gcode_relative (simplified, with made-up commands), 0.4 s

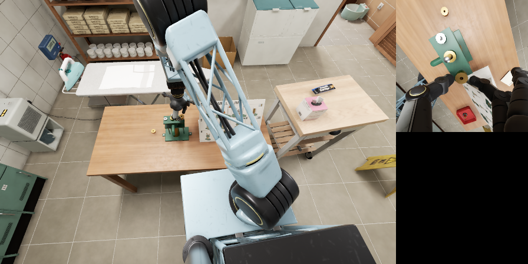R 609 208 1047, 0 0 -100, 82 -58 1, 34, tips 0 -30 176, 30 112 167, 0 27 178, -30 112 167. Base. Camera 7 194 1881, 49 -7 -87, -15 -99 0

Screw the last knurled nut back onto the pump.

G91 G1 X5.7 Y26.2 Z48.9 A0.1 B-0.2 C2.4 S40.5
M100 (index) 0.0 6.8 -5.3
M100 (middle) 0.0 1.0 0.0
M100 (ring) 0.0 8.2 -6.5
